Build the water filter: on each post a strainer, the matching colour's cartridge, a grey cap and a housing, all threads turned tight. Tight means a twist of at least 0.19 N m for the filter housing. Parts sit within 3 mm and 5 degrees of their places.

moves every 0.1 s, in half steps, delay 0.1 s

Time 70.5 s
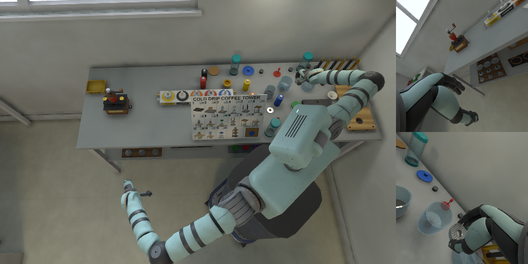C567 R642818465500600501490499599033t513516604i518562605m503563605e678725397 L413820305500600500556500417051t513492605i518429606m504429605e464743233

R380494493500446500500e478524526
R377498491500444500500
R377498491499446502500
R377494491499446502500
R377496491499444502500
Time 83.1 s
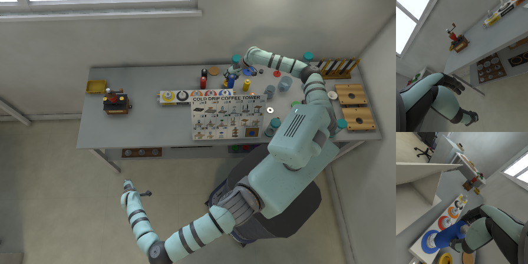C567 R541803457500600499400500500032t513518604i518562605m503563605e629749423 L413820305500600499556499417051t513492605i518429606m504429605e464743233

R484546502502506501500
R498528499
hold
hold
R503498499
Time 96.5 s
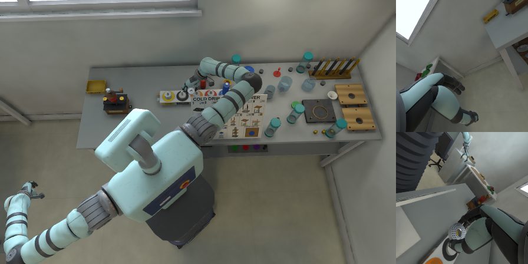C567 R486804439500600500402500478034t513516604i518563605m504564605e553728399 L293820303500600499556500417051t513492605i518429606m504429605e344743231

hold
R483500522500496500500
R459508547500492500500
R444530564500490500500m500496499
R441552569500490500500t502512498i500492499m500495499
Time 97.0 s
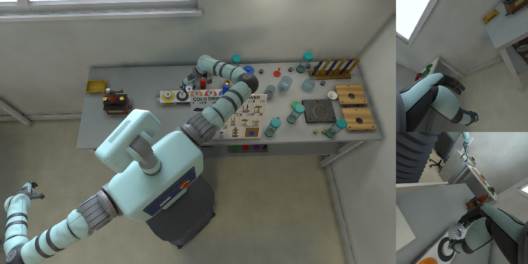C567 R481805444500600500403500475034t513516604i518563605m504564605e548736403 L293820302500600500556500417051t513492605i518429606m504429605e344743231

R453568553502492501500t502514497i500491498m500495498
R470576531503496499500
R487568513503498499500t501515497i499491498
R499550502
R503526499
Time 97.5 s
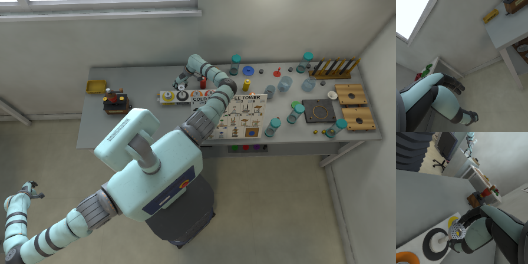C567 R470822456500600499405500469034t513516604i518562605m503563604e530756410 L292820303500600499556499417051t513492605i518429606m504429605e344743231

Rt500512498i500493499m500496499
Rt500510498i500494499m500497499
R501498498
hold
R503500499
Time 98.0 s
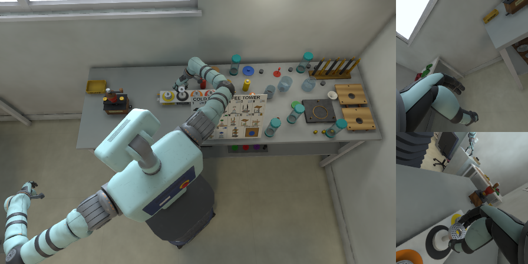C567 R470827456500600500405500469034t513516604i518563605m503563604e528758409 L293820303500600499556500417051t513492605i518429606m504429605e344743231

R504504501
R503506499
R501508498
R501508498
R501508498
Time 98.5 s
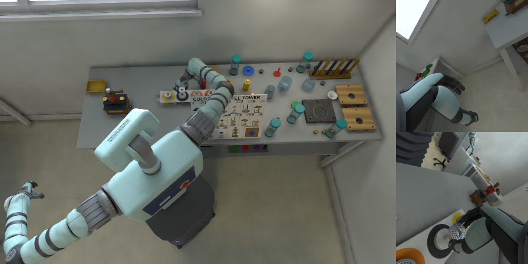C567 R471829456500600500405500469034t513516604i518563605m503563604e528760409 L293820303500600499556500417051t513492605i518429606m504429605e344743231

R501508498
R501506498
R501506498
R501508498
R501508498
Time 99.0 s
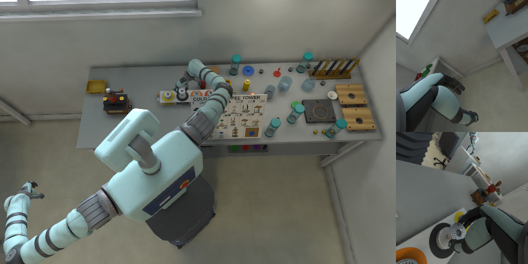C567 R470832456500600500405500469034t513516604i518563605m503564604e526761409 L293820303500600500556500417051t513492605i518429606m504429605e344743231

R503508499
R503508499
R501506498
R501506498
R501508498
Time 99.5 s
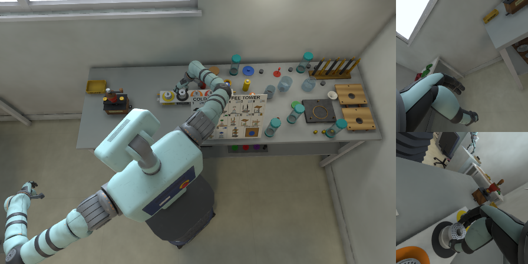C567 R470835456500600500405500469034t513517604i518563605m503564604e525763408 L293820303500600499556500417051t513492605i518429606m504429605e344743231

R503508499
R503508499
R501508498
R501508498
R501508498
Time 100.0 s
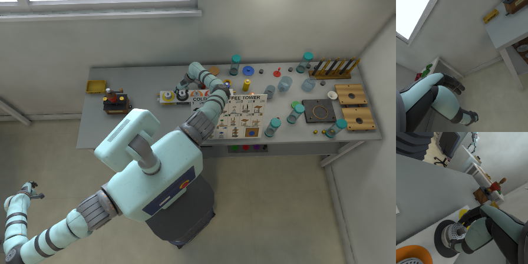C567 R470838456500600500405500469034t513517604i518563605m503564604e523765408 L293820303500600499556500417051t513492605i518429606m504429605e344743231

R501508498
R503506499
R503506499
hold
R501502498t500511498i499492499m500496500
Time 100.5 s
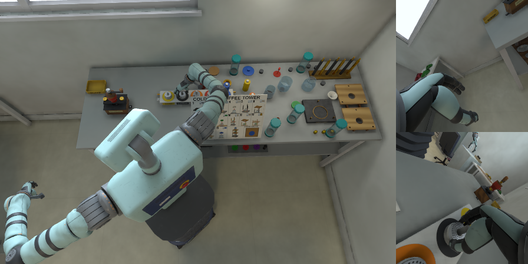C567 R471840456500600500405500469034t513517604i518563605m503564604e522766408 L293820303500600500556500417051t513492605i518429606m504429605e344743231

Rt500513498i499491499m500495500
Rt500514497m500495499
Rt500511498i500493499m500496499
R503500499t500504500i500498500m500499500
R503498499t500499500i500501500m500501500
Rt500499500i500502500m500502500
Rt500498500i500502500m500502500
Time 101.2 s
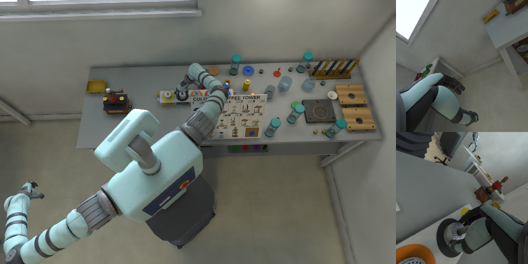C567 R470840456500600500405500469036t513515604i518564606m503564605e521766408 L293820303500600500556500417051t513492605i518429606m504429605e344743231

Rt500498500i500502500m500502500
R501496498t500494500i500506500m500505500
Rt500494500m500505500
R501494498t500495500
R501478498i499501500
R503460499500502500500t500497500i499501500m501502501
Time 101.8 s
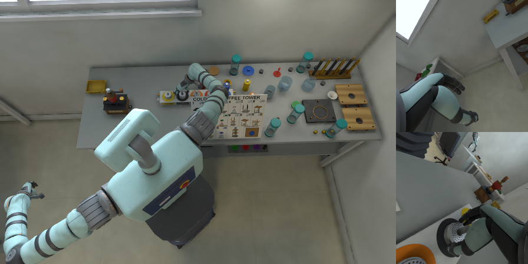C567 R471840456500600500405500469049t512509604i518571606m503570605e522766408 L293820303500600499556500417051t513492605i518429606m504429605e344743231

R506450502500514500500t500497500i500502500e538464504
R512444508500530500500i500502500m500502500
R530442520500544500500m500501500
R550442533499552502500
R564456542499554502500
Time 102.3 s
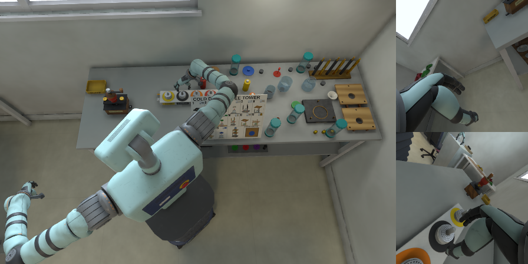C567 R474827459501600500401501490054t512506604i518573606m503573605e534756408 L293820303500600500556500417051t513492605i518429606m504429605e344743231

R571474549500556500500
R573488553502556501500
R574496551502554501500
R569502548500550500500
R559510538501544498500
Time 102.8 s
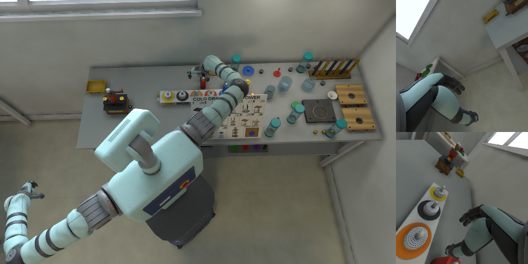C567 R493821472500600500409500542055t512506604i518573606m504573605e543748404 L293820303500600499556500417051t513492605i518429606m504429605e343743231

R542518527501536498500
R525522514500526500500
R511514505503512499500
hold
R501496498500500500500
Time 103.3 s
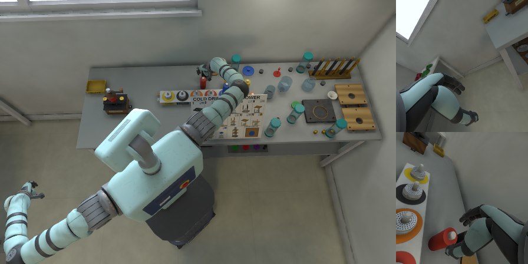C567 R503825479500600500426500567055t512506604i518573606m504573605e543749404 L293820303500600499556500417051t513492605i518429606m504429605e343743231

hold
hold
R499520497
R499542497t500503500i500498500m500497500
R500544500i500499500m500499500
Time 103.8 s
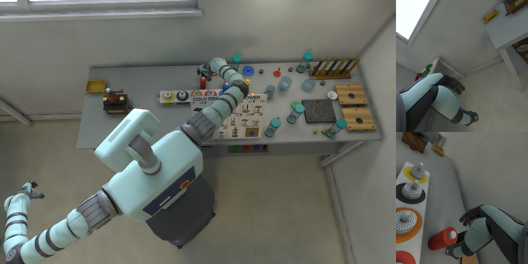C567 R503827479500600500426500567055t512506604i518573606m504573605e542751404 L293820303500600499556500417051t513492605i518429606m504429605e344743231

R501536498t501508500i500496500m500498500
R502522497t500504500m500496500
R501508498t500508500i500491500m500490500
Rt500510500i500489500m500488500e497494505
Rt500501500i500499500m500499500
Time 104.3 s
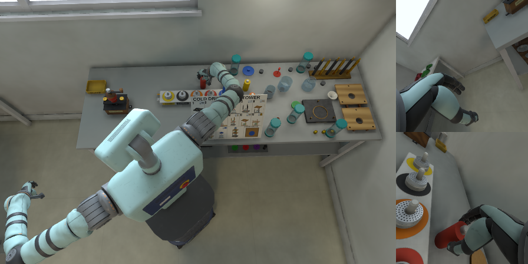C567 R503836479500600500425500567042t513512605i518568606m504567605e538758403 L293820303500600499556500417051t513492605i518429606m504429605e344743231

Rt500507499i500497499m500499499
Rt501512497i500494498m500498498
Rt501515497i500491498m500496499
R501494498t501514497i500490498m500494499
R501482498
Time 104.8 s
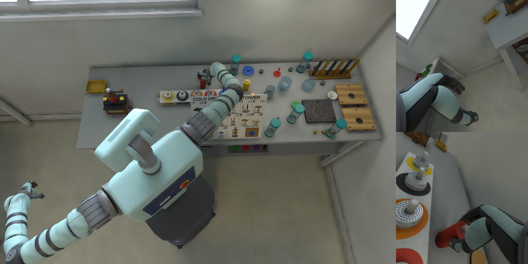C567 R503836479500600500426500567033t513518604i518563605m504564605e538757404 L293820303500600499556500417051t513492605i518429606m504429605e343743231

R502464497i499490498
R503444495500496500500t501514497
R506430487500492500500
R520418465500488500500
R533414443500486500500
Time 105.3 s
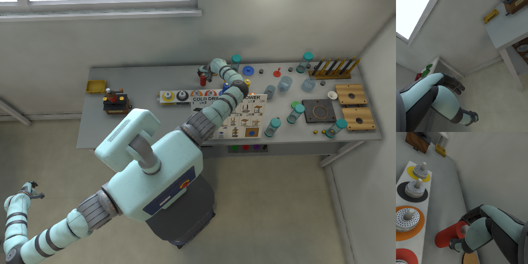C567 R503825478500600500424500565032t513518604i518563605m503563605e544748404 L293820303500600499556500417051t513492605i518429606m504429605e343743231

R540434428500486500500
R540462424499486502500
R533480435499488502500
R526490453497492501500
R516496475497496501500
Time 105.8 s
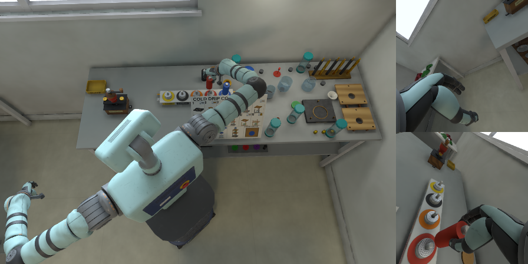C567 R513811461500600501416500555032t513518604i518562605m503563605e558729393 L293820303500600500556500417051t513492605i518429606m504429605e343743231

hold
hold
hold
Rt501518496i500488498m500493499
R502500494504500501500t502529490i499480495m501489497
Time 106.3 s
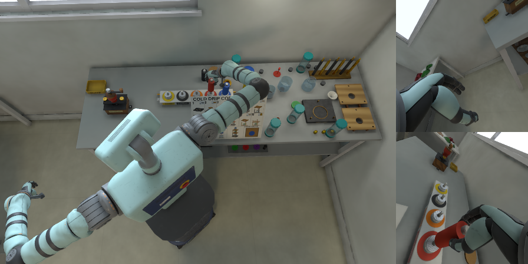C567 R515811458500600500415500553032t513518604i518562605m503563605e559728391 L293820303500600499556500417051t513492605i518429606m504429605e343743231

R505502492507500500500t503536484i499476492m501487495
R504506493i499476492
R501508496t504537484i499475491m500486495
R499508497
R501508498
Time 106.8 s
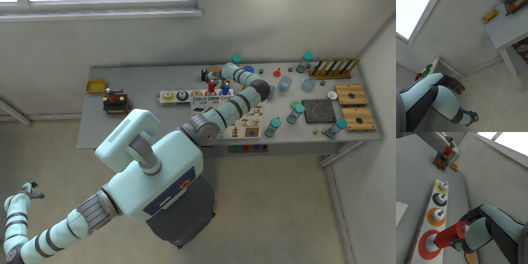C567 R515813457500600503415498553031t512519604i518562605m503562605e560729390 L293820303500600500556500417051t513492605i518429606m504429605e343743231

R500506500
R500506500
R501508498
R501506498
R502508497
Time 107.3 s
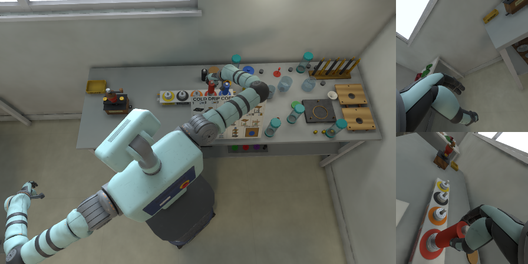C567 R515816457500600503415498553031t512519604i517562605m502562605e560732390 L293820303500600499556500417051t513492605i518429606m504429605e343743231

R503514499
R503518499
R503518499
R504520501
R504520501
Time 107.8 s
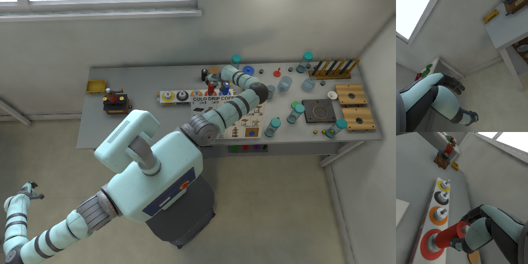C567 R515817456500600503415498553030t512519604i517562605m502562605e560734390 L293820302500600500556500417051t513492605i518429606m504429605e343743231

R504520501
R504520501
R503520499
R503520499
R504520501
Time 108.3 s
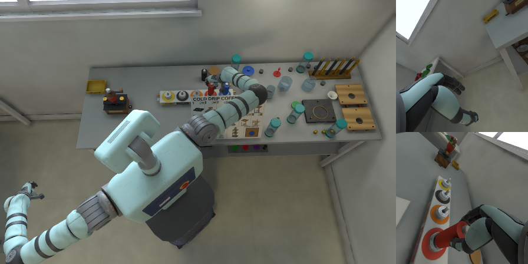C567 R515820457500600503415498553030t512519604i517562605m502562605e560737390 L293820302500600500556500417051t513492605i518429606m504429605e343743231

R504520501
R503518499
hold
hold
R506502499t505535486i501477493m501487497
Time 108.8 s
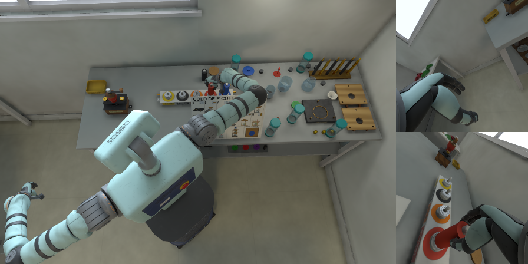C567 R515822457500600503415498553030t512519604i516561605m502562605e559738390 L293820302500600500556500417051t513492605i518429606m504429605e343743231

R506494499t504531488i501480494m501489497
R503494499t503527491i500481495m501490497
Rt502525492i499483496
Rt502524493i499484496m501491498
Rt502522493i499485496
